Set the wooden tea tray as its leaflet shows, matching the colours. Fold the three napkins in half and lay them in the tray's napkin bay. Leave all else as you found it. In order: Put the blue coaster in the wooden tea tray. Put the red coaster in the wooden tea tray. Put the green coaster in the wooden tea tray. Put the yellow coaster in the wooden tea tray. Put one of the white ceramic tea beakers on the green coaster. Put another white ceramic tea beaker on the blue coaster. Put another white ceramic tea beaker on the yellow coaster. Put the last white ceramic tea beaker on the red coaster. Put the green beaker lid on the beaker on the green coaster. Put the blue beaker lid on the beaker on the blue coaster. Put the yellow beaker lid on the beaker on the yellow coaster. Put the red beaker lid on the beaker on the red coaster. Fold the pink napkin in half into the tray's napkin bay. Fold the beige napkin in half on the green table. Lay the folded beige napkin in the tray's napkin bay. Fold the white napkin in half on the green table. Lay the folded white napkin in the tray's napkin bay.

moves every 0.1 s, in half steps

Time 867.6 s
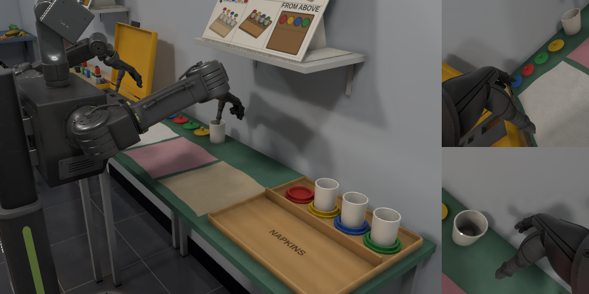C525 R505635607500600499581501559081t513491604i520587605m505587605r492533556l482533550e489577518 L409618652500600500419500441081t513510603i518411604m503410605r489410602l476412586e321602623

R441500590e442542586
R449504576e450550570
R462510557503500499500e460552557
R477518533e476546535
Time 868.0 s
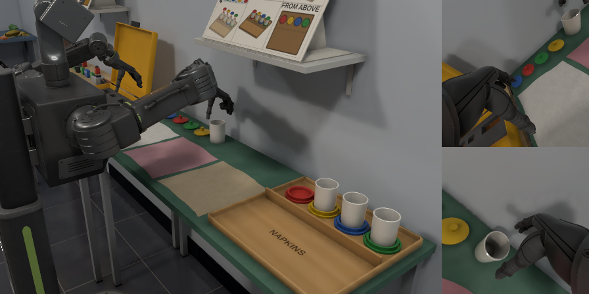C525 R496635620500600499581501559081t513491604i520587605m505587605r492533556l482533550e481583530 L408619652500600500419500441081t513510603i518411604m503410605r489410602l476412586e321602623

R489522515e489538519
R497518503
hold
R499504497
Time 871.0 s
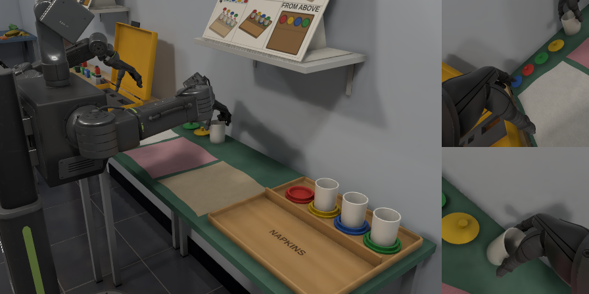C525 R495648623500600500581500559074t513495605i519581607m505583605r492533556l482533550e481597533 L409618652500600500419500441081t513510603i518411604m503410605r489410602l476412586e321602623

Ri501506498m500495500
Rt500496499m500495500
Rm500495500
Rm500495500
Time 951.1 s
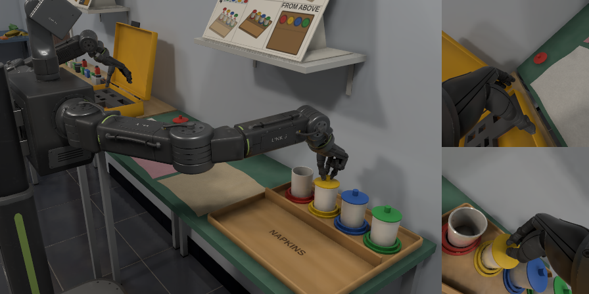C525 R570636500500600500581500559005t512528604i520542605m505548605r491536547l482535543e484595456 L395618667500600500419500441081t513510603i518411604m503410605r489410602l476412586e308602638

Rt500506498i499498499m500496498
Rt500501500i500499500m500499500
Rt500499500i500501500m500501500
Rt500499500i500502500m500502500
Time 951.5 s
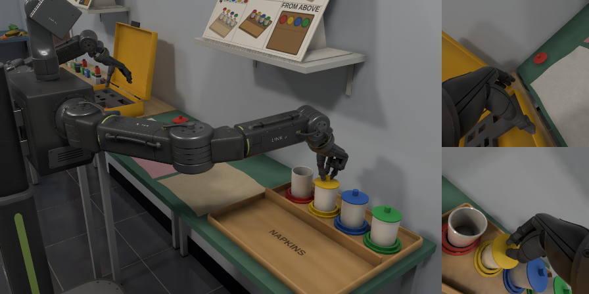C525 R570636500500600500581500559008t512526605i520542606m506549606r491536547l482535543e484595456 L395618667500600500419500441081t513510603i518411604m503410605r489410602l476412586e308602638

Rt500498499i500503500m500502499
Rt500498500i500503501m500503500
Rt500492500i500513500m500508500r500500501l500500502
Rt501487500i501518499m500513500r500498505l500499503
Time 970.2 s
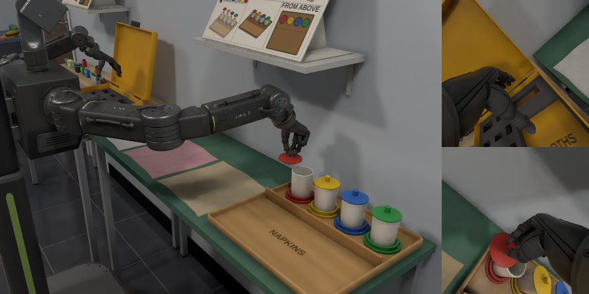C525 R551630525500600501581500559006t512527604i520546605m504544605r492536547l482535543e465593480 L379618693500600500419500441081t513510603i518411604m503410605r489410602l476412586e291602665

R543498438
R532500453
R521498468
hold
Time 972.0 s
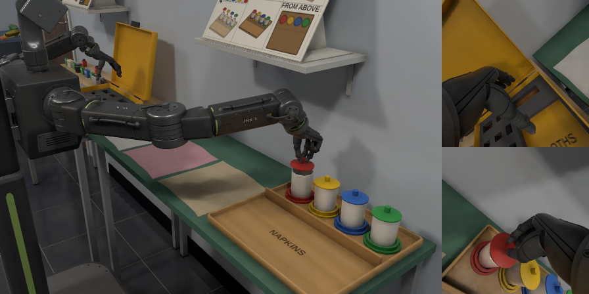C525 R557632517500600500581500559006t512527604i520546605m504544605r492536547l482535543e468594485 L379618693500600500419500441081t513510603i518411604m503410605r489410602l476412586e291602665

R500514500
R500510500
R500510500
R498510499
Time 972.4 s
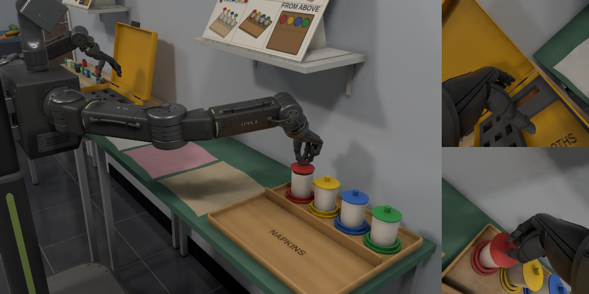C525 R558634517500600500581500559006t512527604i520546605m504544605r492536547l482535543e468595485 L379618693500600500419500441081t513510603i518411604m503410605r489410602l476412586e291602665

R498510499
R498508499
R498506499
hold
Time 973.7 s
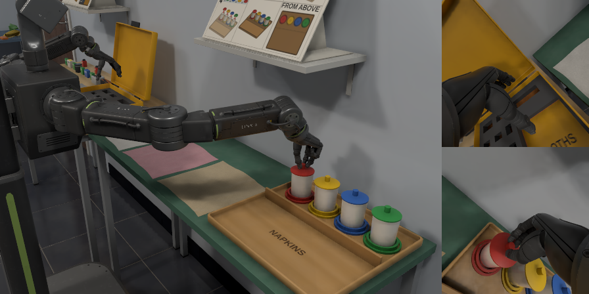C525 R558636517500600500581500559011t512524604i520549605m504547605r492536547l482535543e468596485 L379618693500600500419500441081t513510603i518411604m503410605r489410602l476412586e291602665

Rt500490500i500512500m500514500r500499504l500500502
Ri500513500m500515500r500499503l500499503
Rt501495500m501510500r500499506l501498503
Rr500499504l501498504
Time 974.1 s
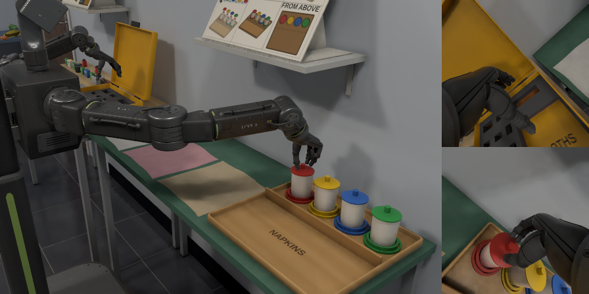C525 R558636517500600500581500559032t512516605i520561605m504561605r492535551l482534545e468596485 L379618693500600500419500441081t513510603i518411604m503410605r489410602l476412586e291602665

Rr500499504
Rr500500502l500500502
Rl500500501
Rl500500501
Rl500500501
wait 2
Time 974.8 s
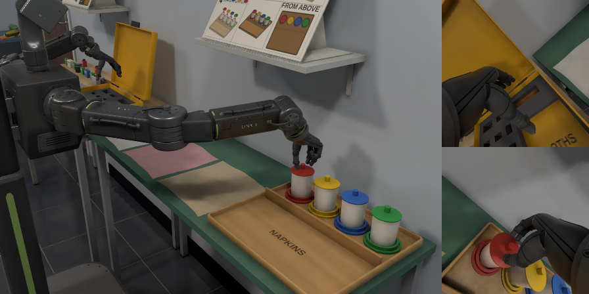C525 R558636517500600500581500559035t513515605i520563605m505563605r492534555l482533550e468596485 L379618693500600500419500441081t513510603i518411604m503410605r489410602l476412586e291602665

R498488499
R498478499
R496468500
R492464503
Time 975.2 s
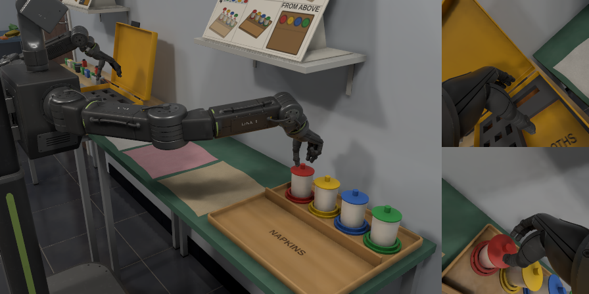C525 R557633517500600500581500559035t513515605i520563605m505563605r492534555l482533550e468595485 L379618693500600500419500441081t513510603i518411604m503410605r489410602l476412586e291602665

R484470512
R473478525
R456488544e486488472
R444494558e480492465
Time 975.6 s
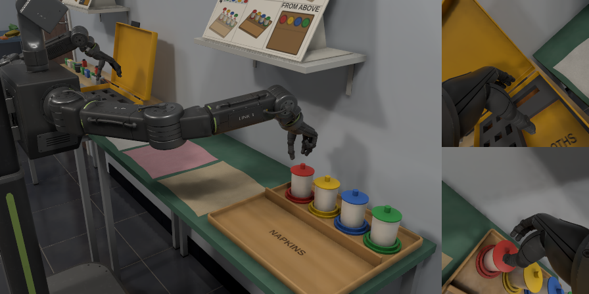C525 R553630522500600500581500559035t513515605i520563605m505563605r492534555l482533550e466593482 L379618693500600500419500441081t513510603i518411604m503410605r489410602l476412586e291602665

R431498572
R425498581
R420500587
R417500588
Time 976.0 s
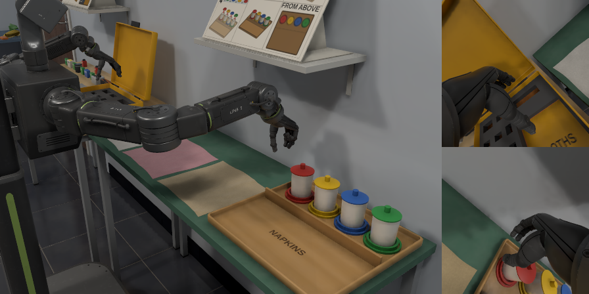C525 R543629533501600500581500559035t513515605i520563605m505563605r492534555l482533550e464593477 L379618693500600500419500441081t513510603i518411604m503410605r489410602l476412586e291602665

R417500588
R417498588
R417498588
R417498588
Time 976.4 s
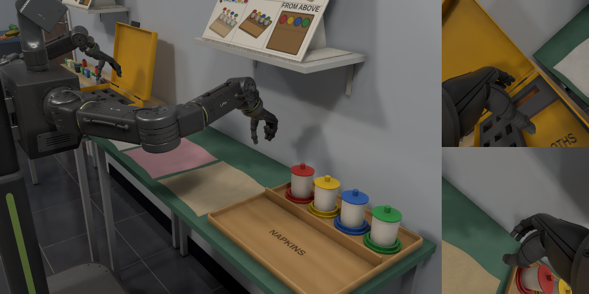C525 R529630549501600500581500559035t513515605i520563605m505563605r492534555l482533550e463593477 L379618693500600500419500441081t513510603i518411604m503410605r489410602l476412586e291602665

R417500588e511488520
R417500588
R420500587
R420500587
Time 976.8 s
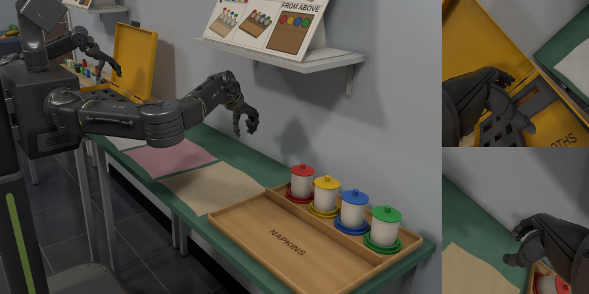C525 R518630562500600500581500559035t513515605i520563605m505563605r492534555l482533550e465591480 L379618693500600500419500441081t513510603i518411604m503410605r489410602l476412586e291602665

R420500587
R420500587
R418502586
R418502586e525486568
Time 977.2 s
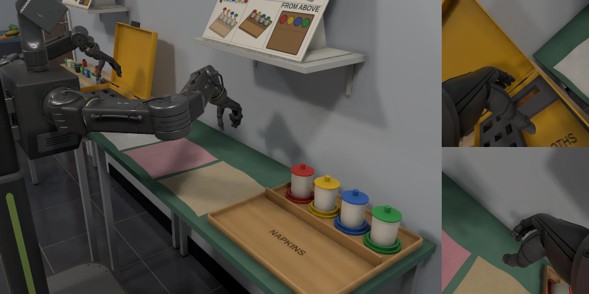C525 R504630578500600500581500559035t513515605i520563605m505563605r492534555l482533550e469590488 L379618693500600500419500441081t513510603i518411604m503410605r489410602l476412586e291602665

R418502586e524486574
R420502587e522480580
R421502585e518470584
R425500581e511458584
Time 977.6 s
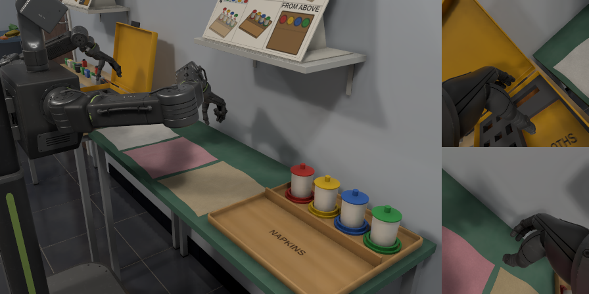C525 R491631592500600500581500559035t513515605i520563605m505563605r492534555l482533550e472587500 L379618693500600500419500441081t513510603i518411604m503410605r489410602l476412586e291602665

R432500571500500500500e506452577
R443500560e501452568
R456500546e497458556
R468500532e497470542
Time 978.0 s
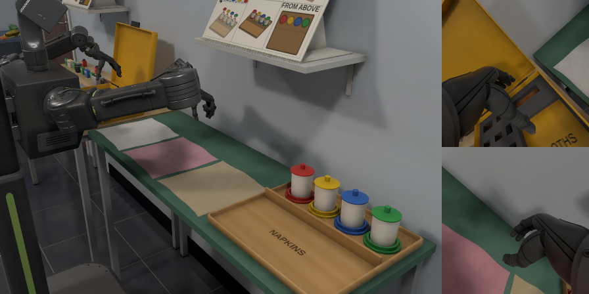C525 R483631601500600500581500559035t513515605i520563605m505563605r492534555l482533550e473580511 L379618693500600500419500441081t513510603i518411604m503410605r489410602l476412586e291602665

R481500518e497482527
hold
hold
hold
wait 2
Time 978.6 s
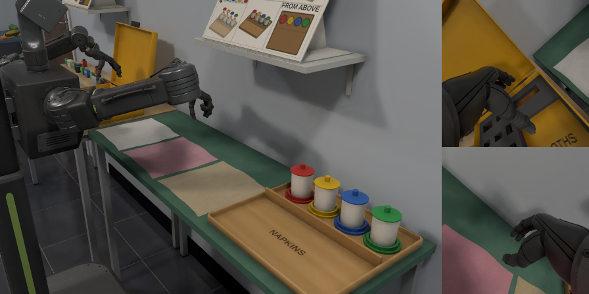C525 R481631603500600500581500559035t513515605i520563605m505563605r492534555l482533550e473577515 L379618693500600500419500441081t513510603i518411604m503410605r489410602l476412586e291602665

hold
hold
R500500496
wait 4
B493495500
B482487500
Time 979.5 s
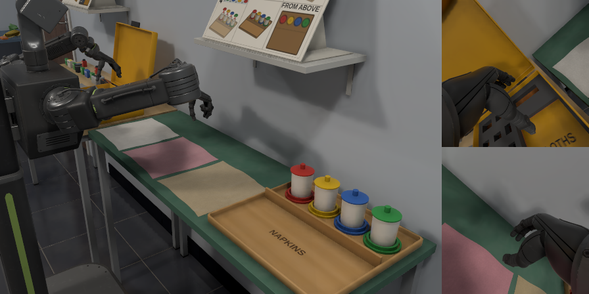C525 R480632602500600499581500559035t513515605i520563605m505563605r492534555l482533550e472577513 L378619692500600499419499441081t513510603i518411604m503410605r489410602l476412586e291602664

B471478500
B462471501
B456467501
B454466500
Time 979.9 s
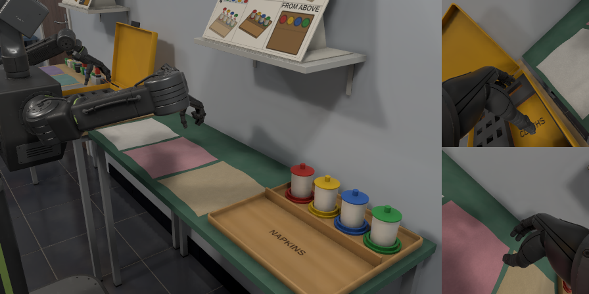C525 R473631581500600500581500559035t513515605i520563605m505563605r492534555l482533550e467577495 L371618670500600500419500441081t513510603i518411604m503410605r489410602l476412586e285603646

B456467500
B461471501
B470478501
B481486500
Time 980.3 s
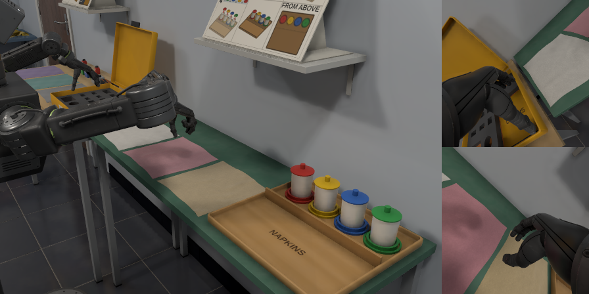C525 R468631562500600500581500559035t513515605i520563605m505563605r492534555l482533550e460577476 L365618652500600500419500441081t513510603i518411604m503410605r489410602l476412586e279602626

R500500504
hold
hold
hold
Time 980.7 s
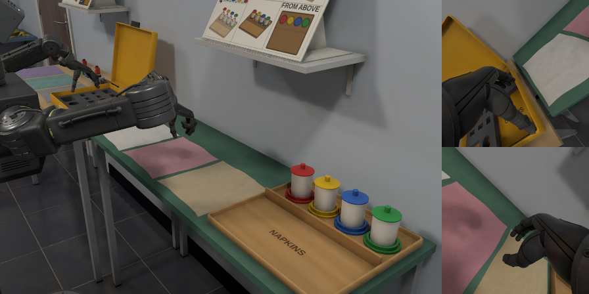C525 R468631563500600500581500559035t513515605i520563605m505563605r492534555l482533550e460577473 L366619653500600500419500441081t513510603i518411604m503410605r489410602l476412586e278602624

hold
hold
hold
hold
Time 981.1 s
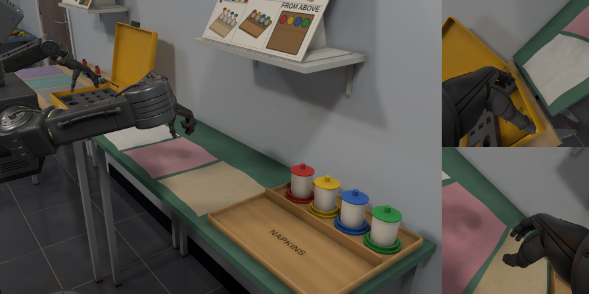C525 R467631562500600500581500559035t513515605i520563605m505563605r492534555l482533550e460577473 L365618652500600500419500441081t513510603i518411604m503410605r489410602l476412586e278602624

hold
hold
hold
Rt500499500i500502500m500501500
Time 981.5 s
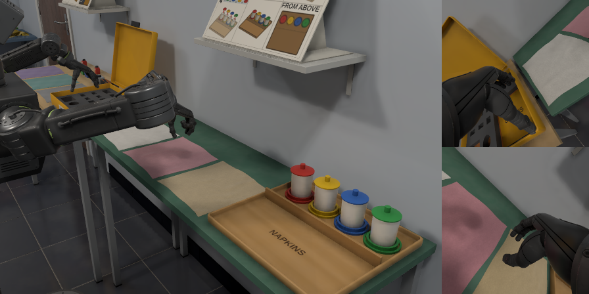C525 R467631562500600500581500559035t513515605i520563605m505563605r492534555l482533550e460577473 L365618652500600500419500441081t513510603i518411604m503410605r489410602l476412586e278602624

Rt500492501i499509501m500506501r500498506l500500502
Rt500483501i498517501m499515502r499504527l501498514
Rt500478499i498519500m498522501r497530545l499512535
Rt500481498i498517498m498520499r498555539l495541538
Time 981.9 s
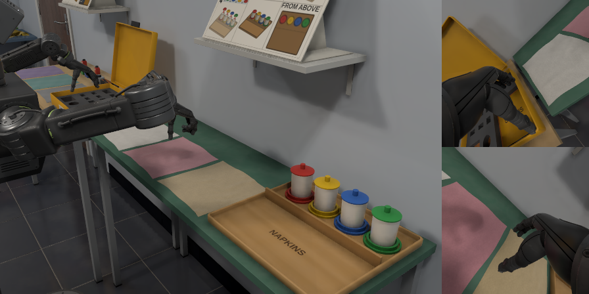C525 R467631562500600500581500559072t513497605i518582606m504581607r491546593l482534575e460577473 L365618652500600500419500441081t513510603i518411604m503410605r489410602l476412586e278602624

Rm499513498r499552520l494553522
Rr499527503l494542503
Rr500511498l499519496
Rt500504501i500499500m500499500r500502499l500501500 Lt500499500i500501500m500501500r500501500l500501500
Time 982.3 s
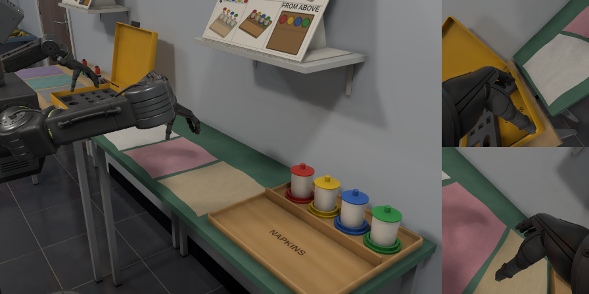C525 R467631562500600500581500559081t513490603i517587605m504590605r489587603l476584588e460577473 L365618652500600500419500441081t513510603i518411604m503410605r489410602l476412586e278602624

R498500499t500511501i500494500m500493500r500496499l501493503 L505500493t500494501i500506501m500507500r500507500l500505503
R500502500t500516501i500489500m500488500r500489500l500490504 L514502489t500489501i500512501m500512500r500512500l500508504
R500506504m500488500r500488500 L529508480t500485501i500514501m500512500r500512500
R499510506t500505500i500492499m500489500r500490500 L543512473i500511500m500511500r500511500l501507503
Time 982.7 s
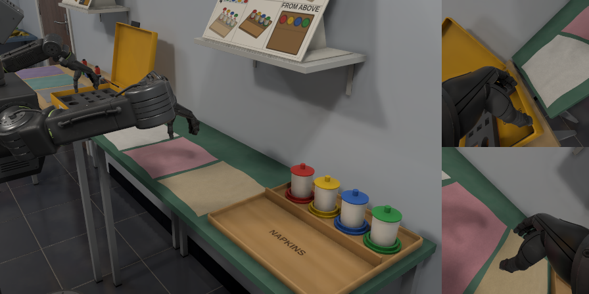C525 R467632563500600500581500559059t513505604i517576605m504577605r490577602l477573592e460578474 L368619650500600500419500441062t513498605i518424606m503422605r490422602l476420590e279601624

R499512508t500503500m500495500r500495500 L562518464t500492500i500503500m500502500r500506500l501506502
R500516511t500503500i500499500m499500500r500497500l500502499 L577522455t500499500m500501500r500501500l500505502
R499518513t500501500i500499500m500498500l501500500 L589526448t500495500i500502500m500501500r500501500l500503501
R500522515 L595526444t501483499i500509500m500506500r500501500
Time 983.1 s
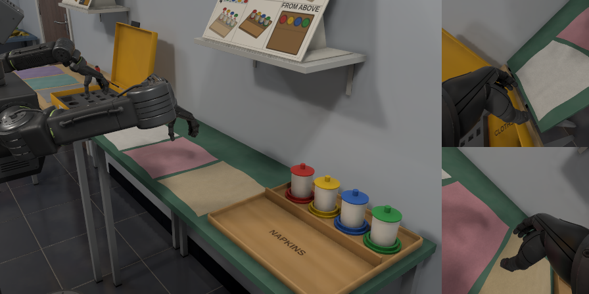C525 R467634565500600500581500559054t513507604i517573605m503574605r490573602l478572593e460579476 L380623644499600500419500441053t513492605i518427606m503425605r490426602l477425592e285594629

R499524517 L598528441t499500500i500502500m500503500
R498526519 L599528439t500504500e595434531
R499528517l499501499 L600530437
R498528514 L599530439
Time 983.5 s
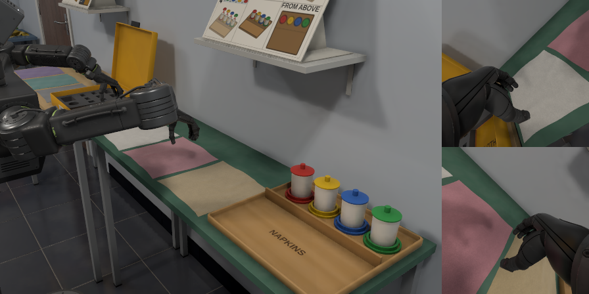C525 R467638568500600500581500559053t513506604i517572605m504572605r490572602l478572593e461581480 L394627636499600500419500441050t513492605i518429606m503428605r490427602l477426592e300584634

R498526510 L601530440
R499524508l500500499 L601530440
R499524506l499504499 L601528440t500501500
R500524504 L602530438e631474495
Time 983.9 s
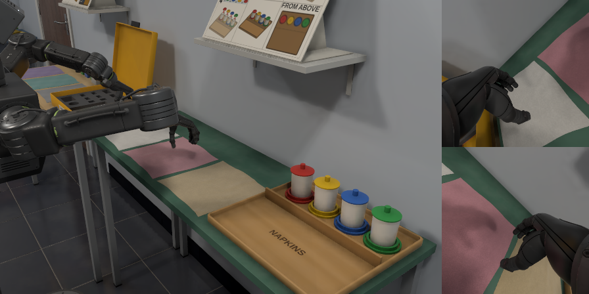C525 R467642570500600500581500559053t513506604i517572605m504572605r490572602l478570593e461583482 L410632627499600500419499441052t513493605i518428606m503428605r490427602l477426592e320578636

R498524504 L602528438e630480488
R497524501l500501500 L601528440e629488481
R497522501l500501499 L600528442e622496476
R498524499 L595528444
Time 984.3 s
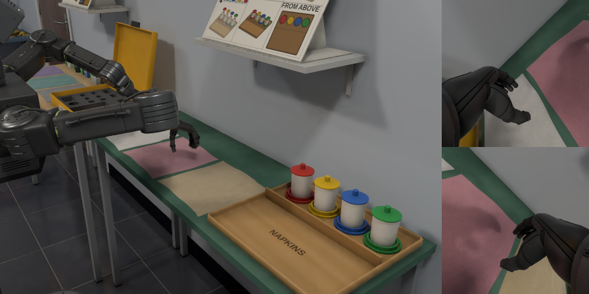C525 R467646570500600500581500559053t513506604i517572605m504572605r490572602l477573592e461585483 L427637618499600500419499441052t513493605i518428606m503428605r490427602l477426592e340575634

R498524499 L580530452
R498526499l501500500 L560534463
R498524499l501500500 L539538476
R498524499l500500499e500510509 L524544485
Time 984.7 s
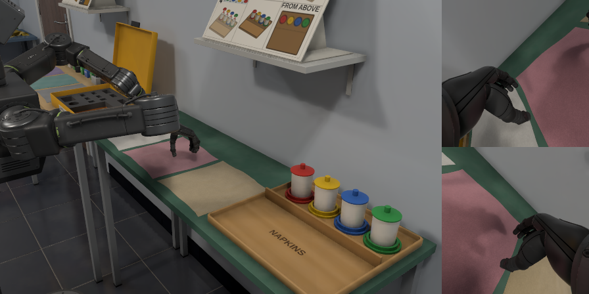C525 R467651571500600500581500559053t513506604i517572605m504572605r490572602l478571593e461587484 L438644611499600500419499441052t513493605i518428606m503428605r490427602l477426592e353577630

R498522499l499501500e500504504 L513548490
R498518499l499503499e500504504 L506552496
R498514499 L501550498
R498512499l499503499 L498544499
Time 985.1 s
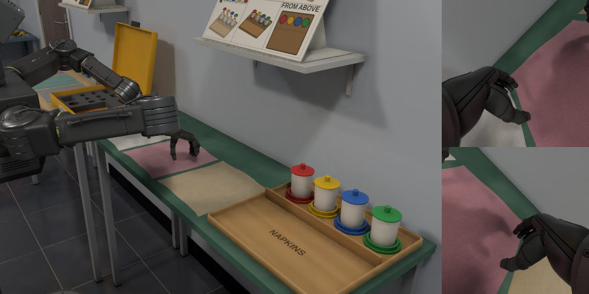C525 R467654571500600500581500559053t513506604i517572605m504572605r490572602l478571593e461588485 L440652610500600500419500441052t513493605i518428606m503428605r490427602l477426592e357581630

Rl499503499 L496530498
hold
hold
hold
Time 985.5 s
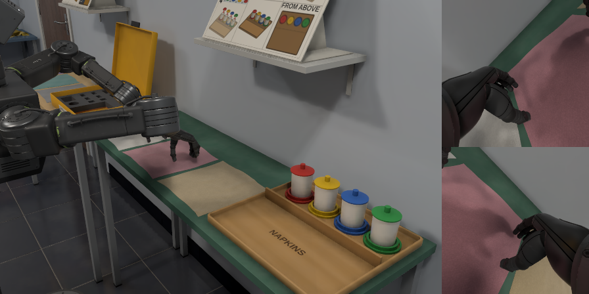C525 R467655571500600500581500559053t513506604i517572605m504572605r490572602l477572593e461588485 L440655610500600500419500441052t513493605i518428606m503428605r490427602l477426592e357584630

L498500499
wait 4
L497498501
hold
hold
hold
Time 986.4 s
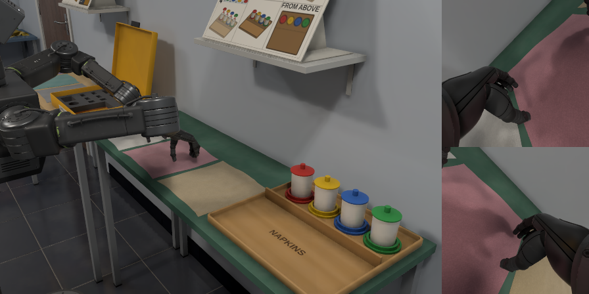C525 R467655571500600500581500559053t513506604i517572605m504572605r490572602l477572593e461588485 L440655611500600500419500441052t513493605i518428606m503428605r490427602l477426592e357584630

R499504497 L498504499
R499508497 L498508499
R498512499500502500500 L498512499
R498512499 L498512499e511502494
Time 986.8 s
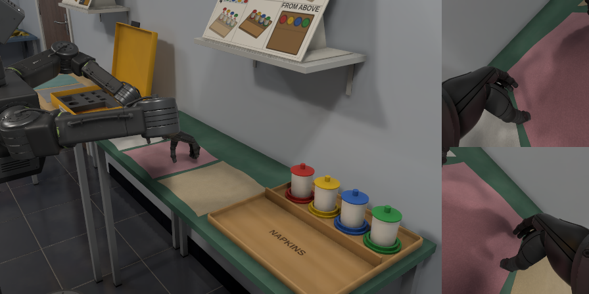C525 R467656571500600500581500559053t513506604i517572605m504572605r490572602l477572593e462589485 L439656611500600500419500441052t513493605i518428606m503428605r490427602l477426592e357584630

R498514499 L498512499e511502494
R498514499 L499512497e508504497
R498512499 L498512499
R498512499 L498514499
